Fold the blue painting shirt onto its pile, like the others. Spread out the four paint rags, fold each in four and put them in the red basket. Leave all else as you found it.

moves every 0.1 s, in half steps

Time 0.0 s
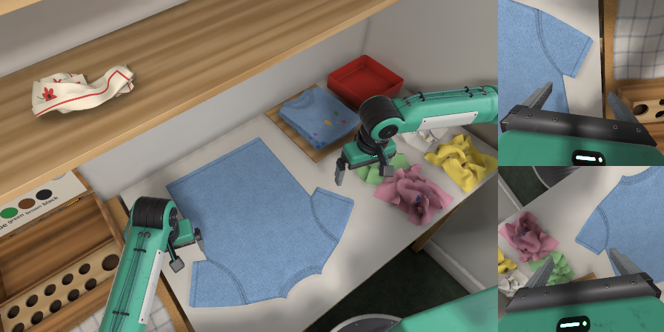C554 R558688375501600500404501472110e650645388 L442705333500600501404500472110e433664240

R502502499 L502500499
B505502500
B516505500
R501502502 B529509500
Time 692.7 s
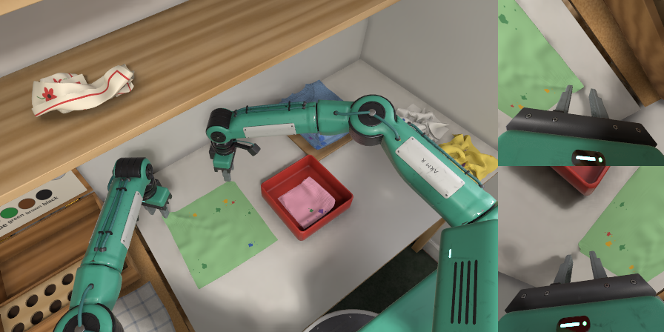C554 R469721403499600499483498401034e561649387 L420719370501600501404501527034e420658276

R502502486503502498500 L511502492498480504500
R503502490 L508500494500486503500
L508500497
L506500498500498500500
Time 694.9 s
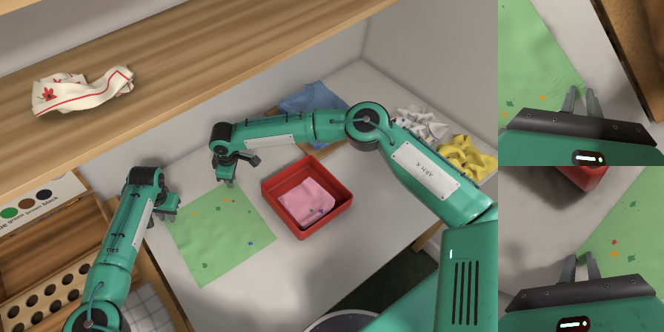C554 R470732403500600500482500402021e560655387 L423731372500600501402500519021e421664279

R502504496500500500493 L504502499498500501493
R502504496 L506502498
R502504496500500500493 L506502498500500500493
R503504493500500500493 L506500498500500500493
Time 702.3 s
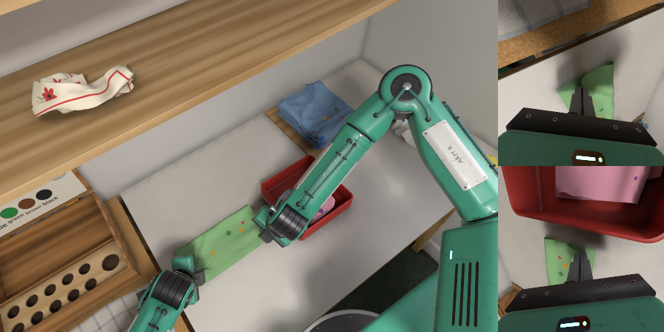C554 R494728358472590532572542445002e574630388 L448728330502587549490451587002e417670216

hold
hold
hold
L505500489
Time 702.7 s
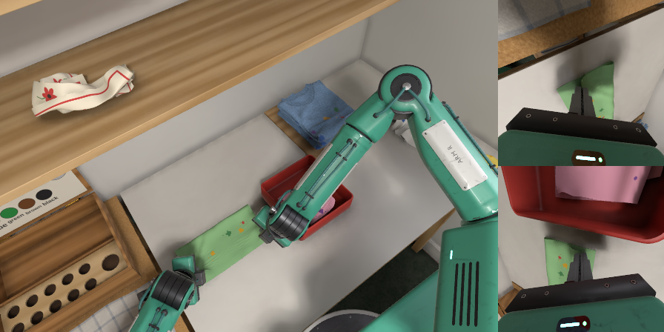C554 R494728358472590533572542445002e573630388 L448728330502587549490451587002e417671215

R500502500500500500510 L506500481500500500510
R500500500500500500506 L506500484500500500506
R502500499
hold
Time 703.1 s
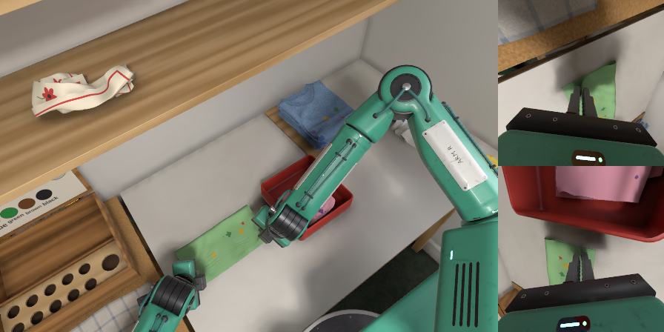C554 R494728358472590532572542445005e573630388 L449728327502587549490451587006e418670213

hold
hold
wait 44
R502500499500500500512 L503500498501500502511
R505496497 L504496495
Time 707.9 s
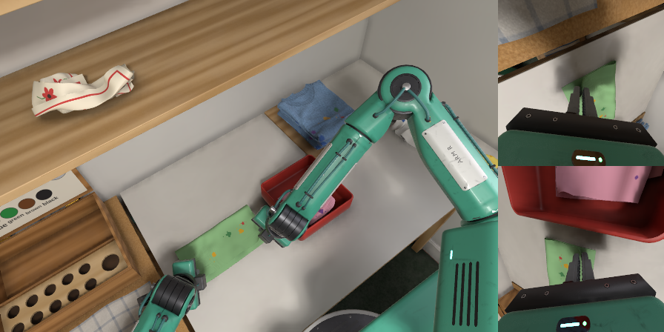C554 R494728358472590532572542445005e573630388 L449728327501587549490451587016e418670213

R510488493500500500521 L503488490498500501510
R518472487497504500500 L502472482494504499500
R523458484492510496504 L504460478489508498504
R520456486485516493500 L506458481482514498500
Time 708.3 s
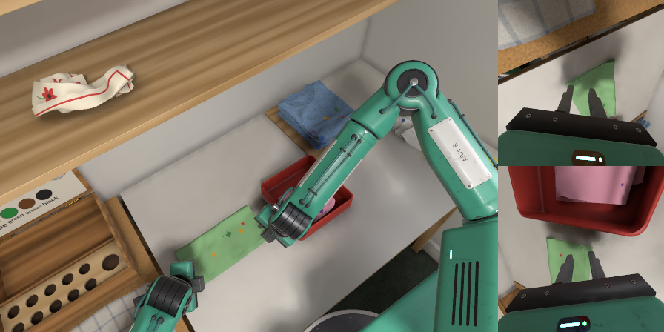C554 R497723356474591531571540441030e576627388 L449722324503589546493455589030e419669210

R512464489480520492504 L509466491475518496504
R507474495480522492500 L508474497472520495500
R507482495480524492500e510498503 L509482499472520495500
R504488495486528498500 L509488499479518498500
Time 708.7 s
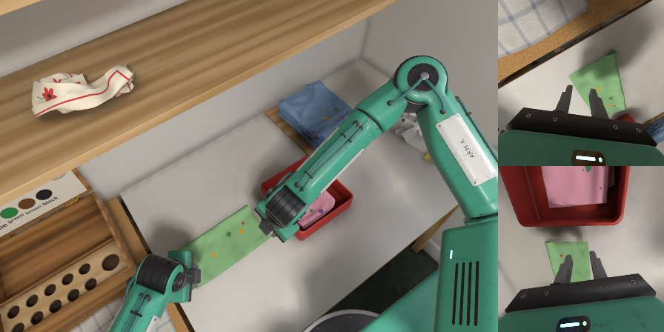C554 R499716354484597520562526426034e580626389 L450716323511596527505473596034e416667219

R502492496491532501500 L507492503487516499500e493484532
R500496497493534505500 L506496505493516500500e495486528
R500498497493534505500 L507496510496516501503
R499500498493534505500 L505496511493516500500
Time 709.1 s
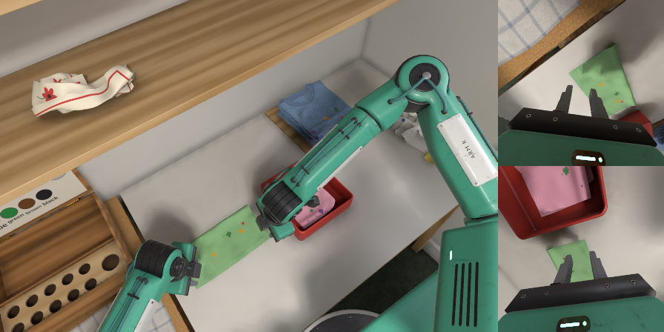C554 R498715354486597519544523413034e579625389 L451715323514597519515479597034e415665225

R497498495493534505500 L503496515493516500500
R495498493495534506500 L503496518493516500500
R495498493495534506503 L504496519496514501500
R494500495493534505500e490494493 L505496521496514501500
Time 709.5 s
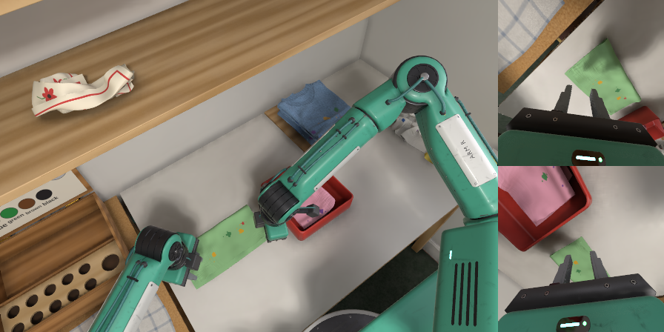C554 R497714353487598518516520403037e578625388 L451714327516598512527484595037e414664232

R493500493493534505500 L503498522493516500500
R491498491493534505500 L501500526493516500500
R491500491493534505500 L501500529493516500500
R489500491495534506500 L502498530496516501500
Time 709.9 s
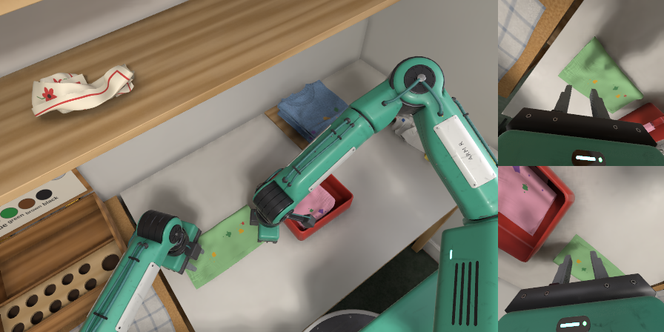C554 R495714352488598516494515401037e576624386 L452714332517598506537488592037e414663242

R487500489495534506500 L500498532496514501500
R487498489493534505500 L501498533493514500500
R486500490493534505503e485496489 L501498536493516500503
R486500490493534505500e482494485 L501498539493516500500
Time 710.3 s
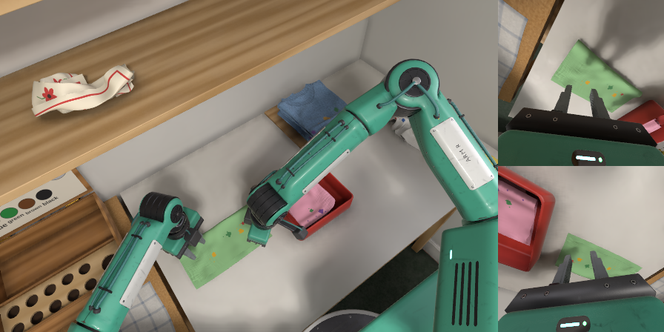C554 R492714350488598515468510406037e573624384 L451713339517598499547493588037e414662252

R485500489495534506500 L499500540494516502500
R484500487495534506500 L500500542496516501500
R482500488493532505500 L500500544496514501500
R482500488495530503500 L500500544494514499500
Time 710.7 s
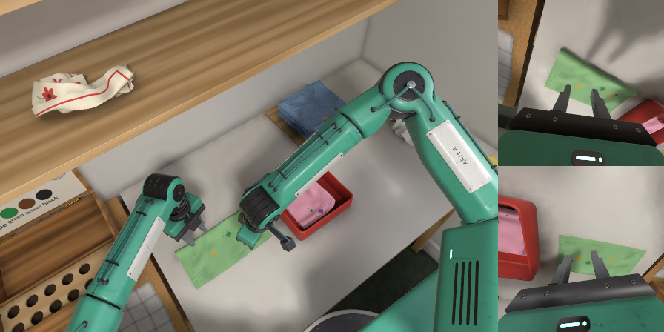C554 R487713347488598513443504418040e569624382 L451713349516598492558497581040e416662264

R483502490495528503500 L500500542493514500500
R486502490495524503500 L500500532496510501500
R493500493497516502500 L501500522498508501500
R497500495500508503500 L501500512
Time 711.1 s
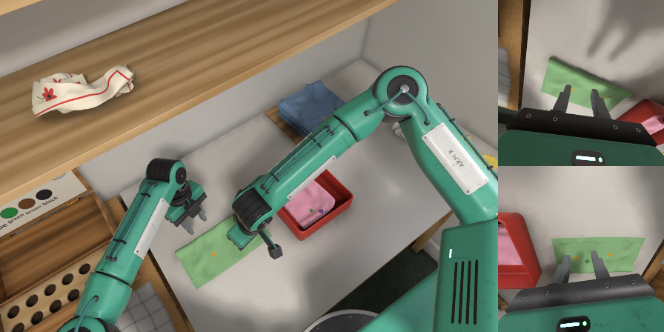C554 R484714345489599512430501429040e566624380 L450713357516598487565500576040e419662273

hold
hold
R503500500500500500500
R502502499 L504500499
R495506493500502500500 L510504500500502500500e503494508
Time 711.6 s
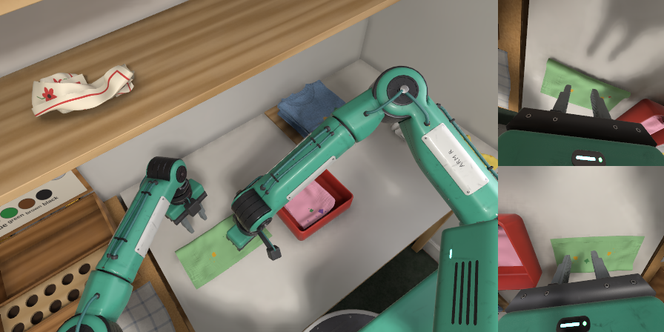C554 R484713345488598513429500430040e566624380 L450713357516598487565500576040e419662274

R487512489499504498500 L517510503501508502500
R480520482496508498500e471512484 L525518504501512502500
R473526480495512496500 L532526504501516502500
R472532478495512496500 L532532504501518502500
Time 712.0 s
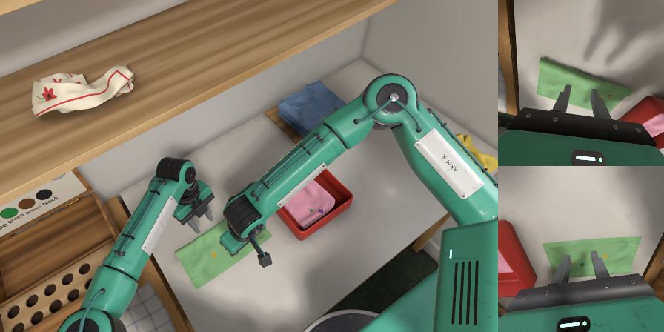C554 R479717342491599511425500434040e560627377 L455716358514598486571500570040e420662276

R476536480495512496500 L528536505502520503500
R483540483495514496500 L522540504502520503500
R489542488495514496500 L517542503501518502500
R495542493 L510540500501514502500e503510508
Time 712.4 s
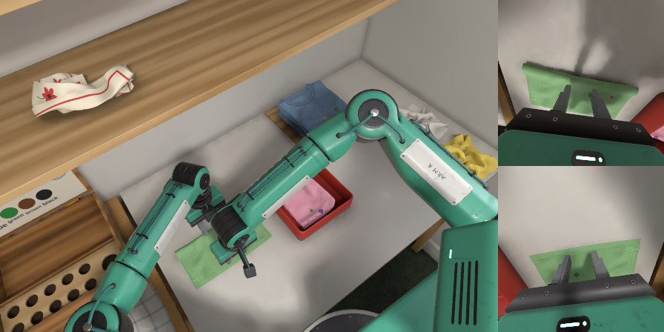C554 R475726338495600508419500442040e553633374 L459724359510598486581500559040e421666280

R500538497498504501500 L504538499
R502532499500502500500 L502530499
R502524499e493506497 L502524499500500500500
R502514499 L500514500
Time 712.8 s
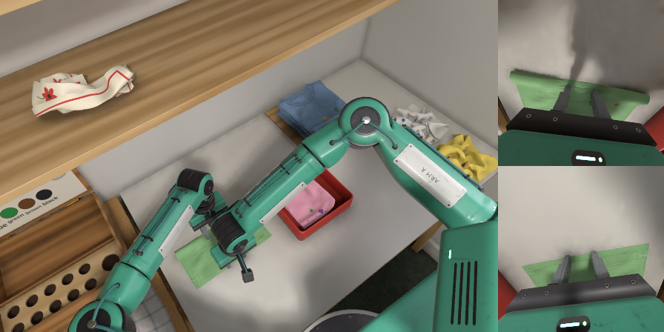C554 R474732338495600507418500443040e551637374 L460731359509599486582500557039e421668280

hold
L502508499500500500500
R503508500500500500495 L502508499500500500496
hold
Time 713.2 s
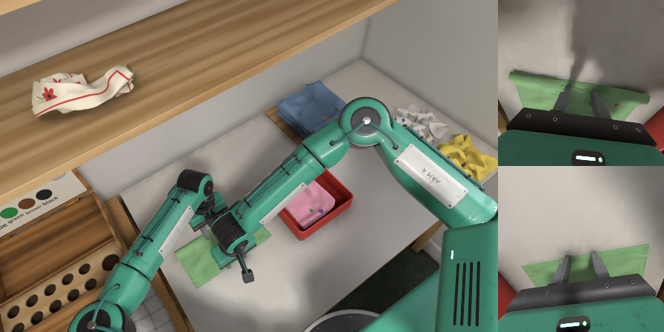C554 R474732338495600508418500443040e551637373 L460731359510599486583500557036e421668280

L502506499498500501497
hold
R503508500499500498495 L500508500500500500497
hold
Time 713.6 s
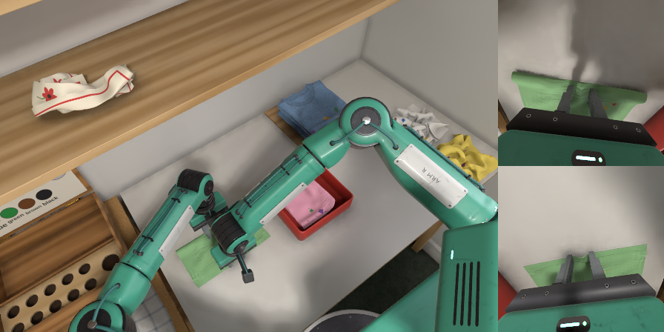C554 R474732338495600508417500444031e551637373 L460731359510599486583500556031e421668280

R502508499500500500497
hold
R504508499500500500497 L502506499498500501494
hold
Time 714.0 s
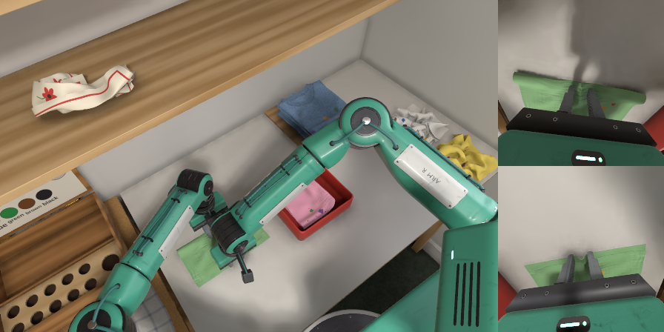C554 R474732338495600508417500444026e551637373 L460731359510599486583500556025e421668280

hold
hold
R503508500499498498494 L500508497500500500495
hold
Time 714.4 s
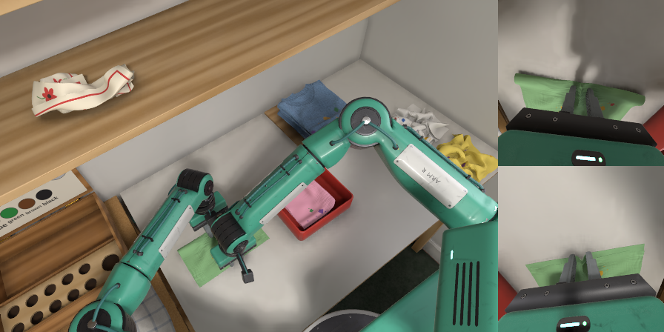C554 R474732338495600508418500443020e551637373 L460731359510599486583500556021e421668280

R504508499500500500500
hold
R504508499500500500495 L500506497498500501494
hold
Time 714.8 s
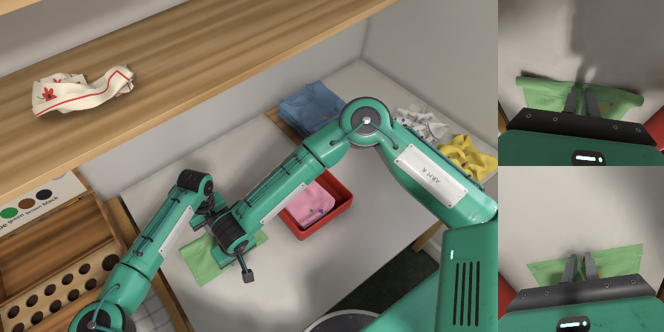C554 R474732338495600508417500444016e551637374 L460731359510599486583500556016e421668280

R503508500499500498497
hold
R504508499500500500493 L502506499500500500492
R504506499500500500493 L502506499500500500492
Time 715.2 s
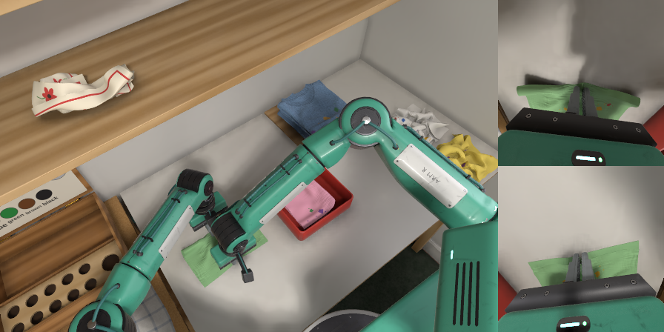C554 R474732338495600507417500444004e551637374 L460731359510599487583500556006e421668280

hold
hold
hold
hold
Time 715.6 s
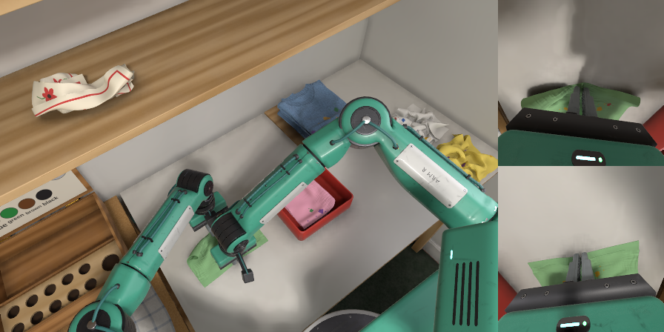C554 R474732338495600507417500444004e551637374 L460731359510599487583499556006e421668280

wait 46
R504504499 L502504499
hold
L502502499
hold
L502502499498500501495
hold
hold
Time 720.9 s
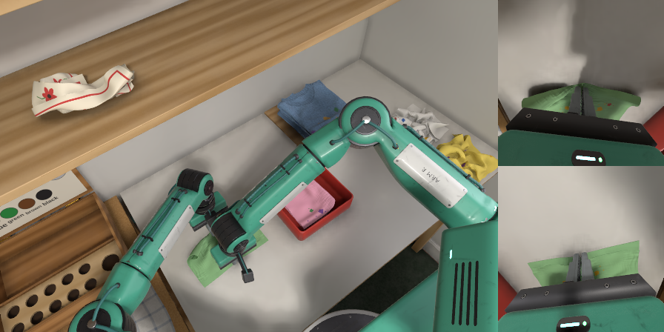C554 R474732338495600507417500444004e551637374 L460731359509599486583500556003e421668280

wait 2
R503492500 L502494499
R503480498 L502482499
R503466498500500500495 L502466499
R503454498 L503454498
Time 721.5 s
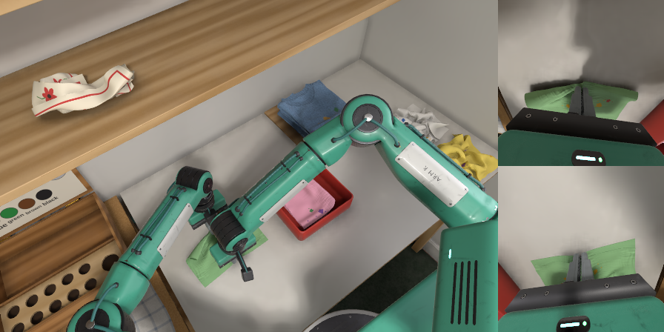C554 R474728338495600507417500444003e552635374 L459727359509599486583500556002e421666280

R504444499 L505446497
R505442497e515468497 L505444497
R505440497e514468495 L505442497
R505442494e514470495 L507442495
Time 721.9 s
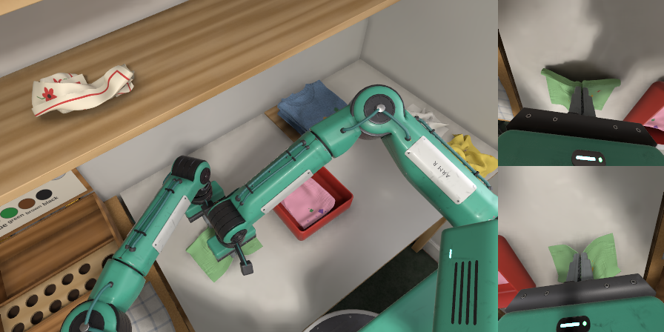C554 R475716337495600507417500444003e555628373 L460715358509599486583500556002e421662279

R509440496e515470497 L508440497
R511440495500498500500e518472497 L512440496
R514442495e519474499 L514442495
R517448496e520474501 L518446495
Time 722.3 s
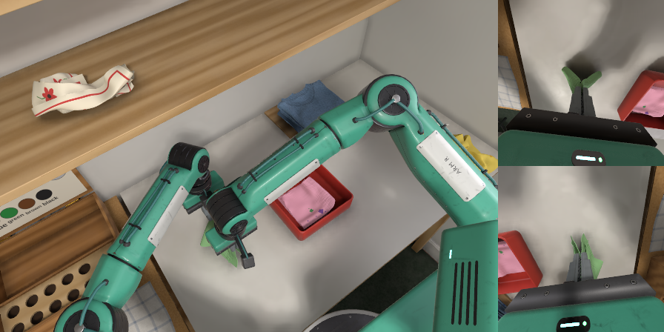C554 R476704337495600507418500443003e559622373 L461704358509599486583500556002e422656279

R524454500 L524452500
R532462504 L532462504
R532472507 L532472507
R525482504 L525482504e509484513
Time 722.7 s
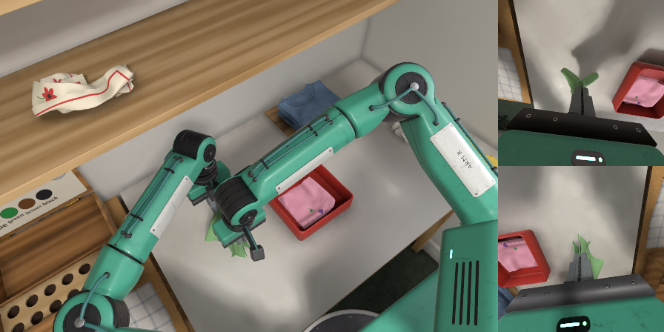C554 R481695337495600507418500443003e565617374 L466694358509599486583501556002e424651282

R514492500 L514492502
hold
hold
hold
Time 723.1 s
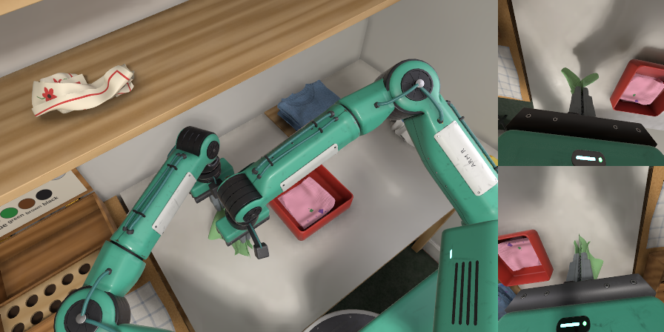C554 R483693337495600507418500443003e567616375 L469692359509599486583500556002e424650283

hold
R503500500 L503500498
hold
R507502503 L507500503
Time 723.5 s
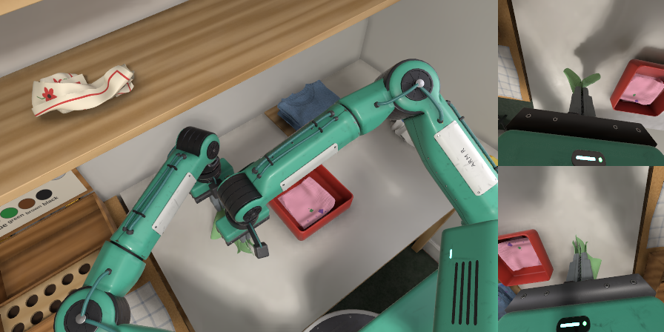C554 R483693337495600507418500443003e567616375 L469692358509599486583500556002e424650283

R515502507 L516502508
R526502513 L528502515
R537502521500500503500 L537502521
R546502526e545494525 L543502526500500503500
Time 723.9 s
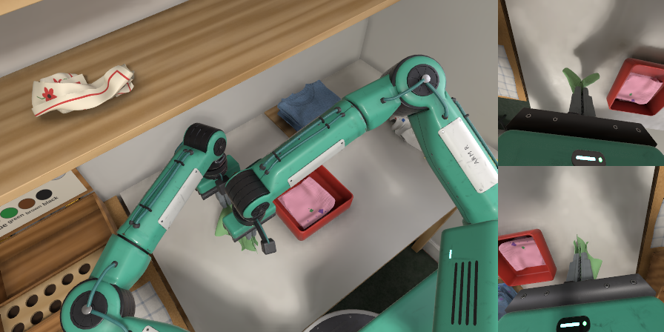C554 R487693339495600507418500443003e572616378 L472692361509599486583500556002e426650287

R548504530498500501500e548494527 L547504528
R550506529498500501500e550498529 L550506529500500503500
R548508530498500501500e551502530 L548506530
R548508530498500501500e551504527 L548508530500500503500
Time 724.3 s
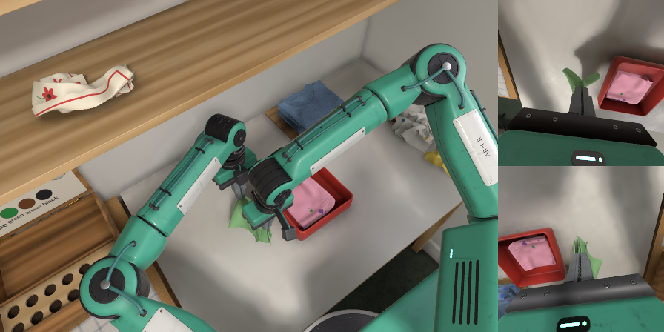C554 R497694347493600506418498443003e582615384 L483693368507599485583502556002e432649296

R547508528497500502500 L548508530498500504500
R547512528498500504500 L546512531498500504500e539492548
R545516529498500504500 L546516531498500504500
R545518529498500504500 L545518529498498504500
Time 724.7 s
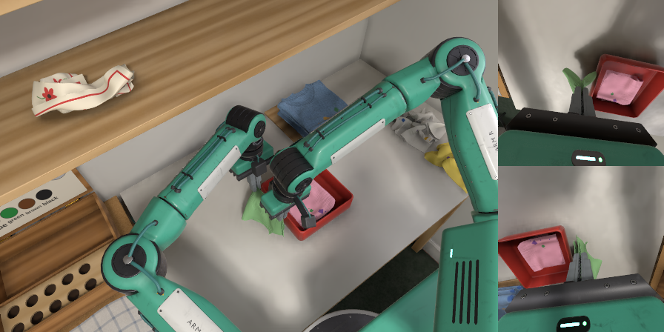C554 R507696353491599504418494443003e594617390 L493695374505598483583506556002e439648306

R544522528498500504500 L544522528496500505500
R543524526496500505500 L541524527496500505500
R542526524496500505500e555518522 L540526526497500507500
R540530526496500505500e553518519 L539530524497500507500
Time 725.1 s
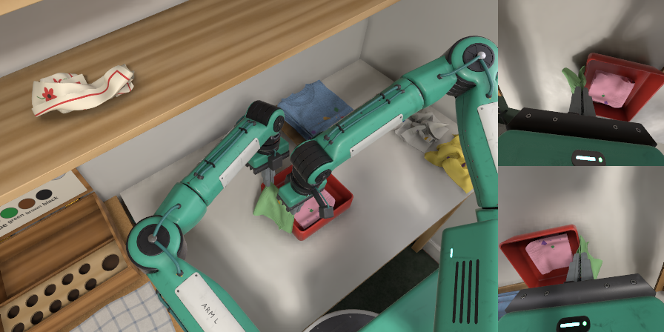C554 R516701360487599501418490444003e605621395 L502700381501598480582510556002e448650315

R539532524496500505500 L539532524497500507500
R538534522496500505500 L537534525498500504500
R538534522496500505500 L536534523498500504500e545508536
R535536522496500505500 L535536522498500504500
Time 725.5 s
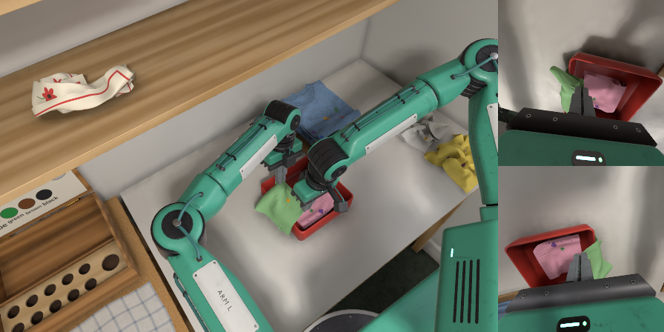C554 R524708365483599499419485444003e616626399 L510707386498597478582515556002e457653323

R535536522498500504500 L535534522498500504500
R535536522498500504500 L535536522498500504500
R536534523498500504500e547524508 L536536523499500506500
R536534523498500504500e548522505 L536534523499500506500
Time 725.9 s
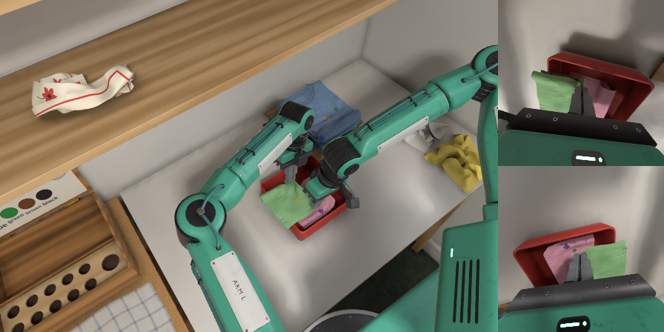C554 R532715371480598497419481444003e627633401 L518715391494597476581519555002e466656329

R537532521498500504500 L536532523498500504500
R536530523 L536530523
R535526525 L536528523
R530522518 L530522518
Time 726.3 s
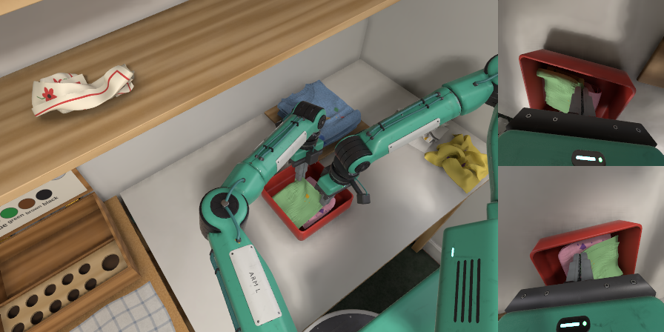C554 R540722376478597495420479444003e637638402 L526721397493596474581521555002e477661334

R524518513 L522516514
R515510507 L513510508
R506504501
hold
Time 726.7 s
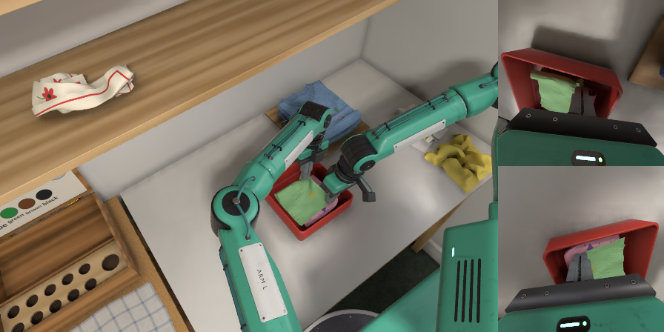C554 R544724378478597495420479444003e641640402 L529723399493596474581521555002e481663336

hold
hold
hold
R498500497 L498500497
L497500495
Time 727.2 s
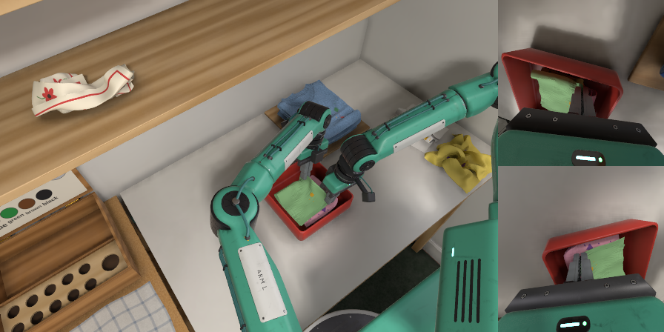C554 R543724378478598496419480444003e641640402 L529723399493596475581521555002e481663336

hold
R499502496
hold
R500502497500500500510 L499502498500500500511
R502500499 L500502500
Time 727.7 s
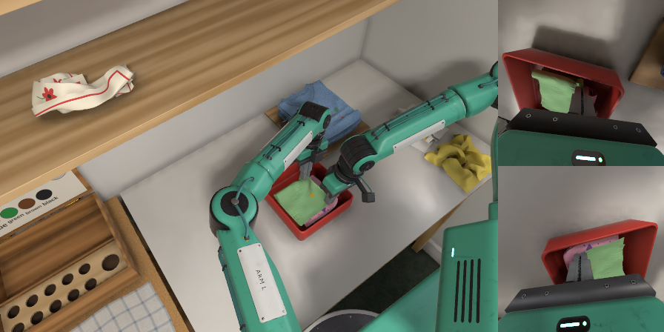C554 R543724378478598496419480444003e640640402 L529723399493596475581521555002e480663336

R504500502500500500518 L504500502500500500522
R507498503 L508498501e516492506
R510498503e512496496 L508496501500500500524
R507494503e509492496 L506492501
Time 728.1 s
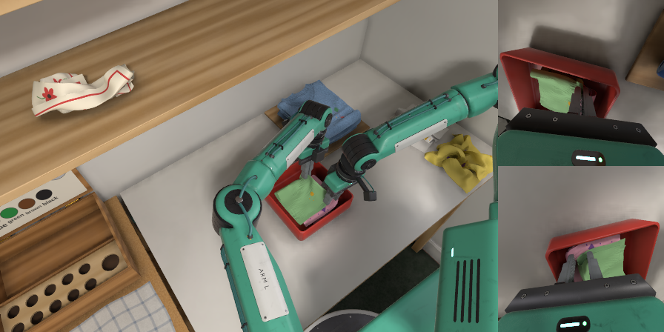C554 R545724379478598495419479444024e642640401 L530723400493596474581521555012e482662337

R503492500 L503492500
R499494498 L502494499
hold
hold
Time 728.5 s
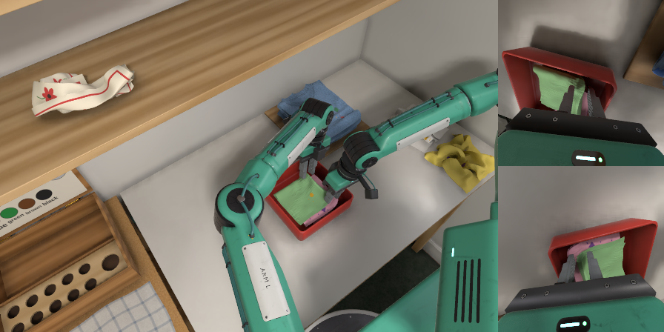C554 R545722379478598495419479444024e643639401 L531722400493596474581521555026e483661337

hold
R500498497 L498496497
R500486497e503484500 L498484497e504484502
R500468497e502466499 L499468498e504468502
R499454498e502458499 L500454497e506458501
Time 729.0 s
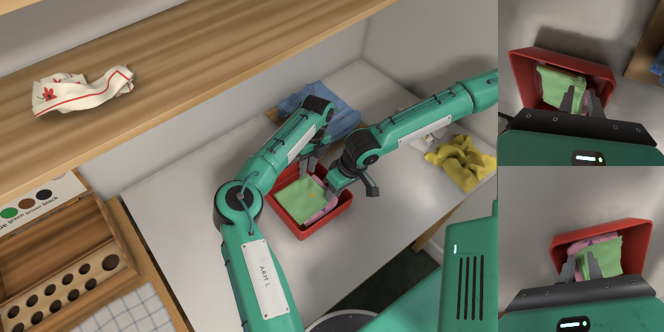C554 R545718379478597495419479444024e643636401 L530718401493596474581521555026e483657337

R499454496e502460499 L500456497e504460502
R499458498e503460500 L500458497e504460502
R499460498e502458499 L500458497e504460502
R499466498e500464500 L499466496e504464502
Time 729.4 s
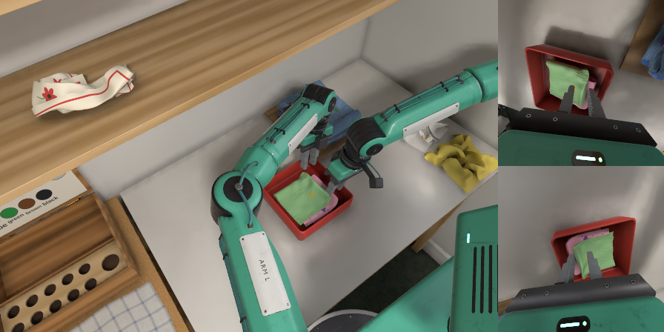C554 R545709379478597495419479444024e644627400 L531708401493596474581521555026e483648337

R500468497e501468502 L499468496e504468502
R500470497e500466503 L498470497e504466502
R500478497e497466502 L499476498e504470502
hold
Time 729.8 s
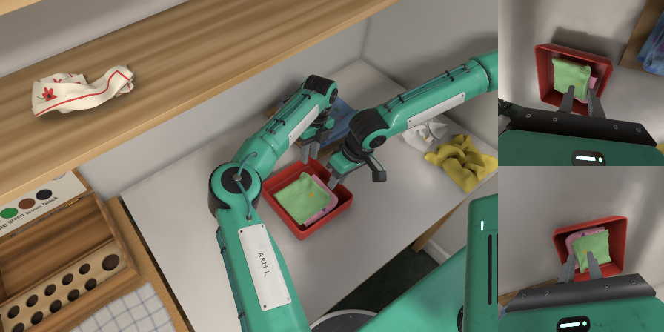C554 R545702379478598495419479444024e643620401 L530702400493596474581521555026e483641337

hold
hold
R499498498
hold
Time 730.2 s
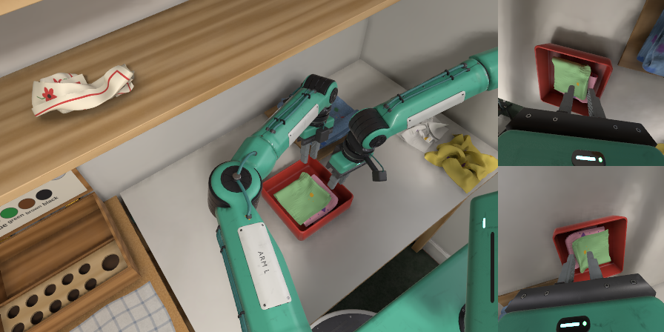C554 R545702379478598495419479444024e643619401 L530702401493596474581521555026e483641337

R503498498500500500503 L494500492500498500500
R517498503502498499500 L484498484500494497500
R533498509503494498500 L469494473501486492503
R551496513504490495500 L452490460500478486500
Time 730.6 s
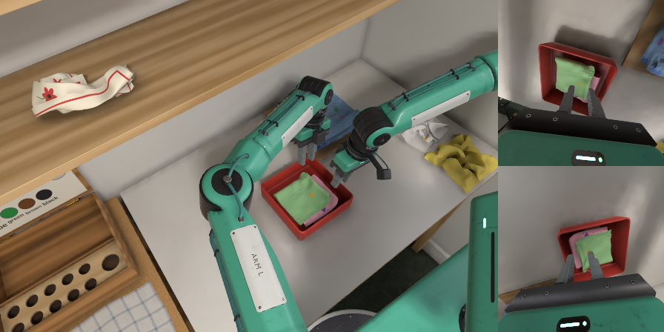C554 R549702381479598496420480443027e647620400 L527701398497597474578518559027e477641334

R563496517503486493503 L441488451498474484504e407500455
R573496517503484493500 L437486446499472481500e398504442
R579498518504484492500 L435486443499468481500e399506434
R578498516506486491500e571518469 L434488441498468480500e403510429
